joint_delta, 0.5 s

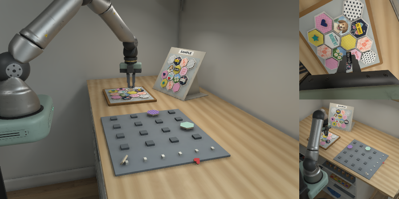R joints -19 41 15 93 -13 48 -33, 526 281 890, -1 -1 -100, 96 -29 0, 14. Torso joints 513. Camera 264 -940 1230, 27 91 -32, 96 -29 0

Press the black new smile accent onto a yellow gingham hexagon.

R491562533438454506382494
